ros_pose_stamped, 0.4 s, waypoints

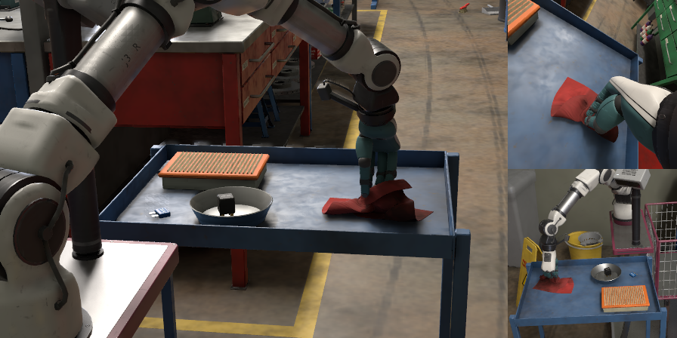R 655 488 50, -8 -33 -94, 21 92 -34, 0, tips 16 35 123, 18 50 125, 3 45 125, -13 47 122. Camera 727 -925 576, -18 93 -32, 98 18 -3
pose: {position: {x: 0.6549, y: 0.4879, z: 0.0499}, orientation: {x: -0.111, y: -0.979, z: 0.171, w: 0.020}}
gripper: {position: 0.0000}
thumb: {thumb_x: 0.0163, thumb_y: 0.0350, thumb_z: 0.1233}
index: {index_x: 0.0185, index_y: 0.0498, index_z: 0.1250}
middle: {middle_x: 0.0027, middle_y: 0.0454, middle_z: 0.1247}
ring: {ring_x: -0.0126, ring_y: 0.0469, ring_z: 0.1215}

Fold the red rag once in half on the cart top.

pose: {position: {x: 0.6551, y: 0.4797, z: 0.0337}, orientation: {x: -0.117, y: -0.975, z: 0.189, w: 0.025}}
thumb: {thumb_x: 0.0187, thumb_y: 0.0602, thumb_z: 0.1125}
index: {index_x: 0.0193, index_y: 0.0347, index_z: 0.1178}
middle: {middle_x: 0.0047, middle_y: 0.0390, middle_z: 0.1205}
ring: {ring_x: -0.0126, ring_y: 0.0476, ring_z: 0.1216}
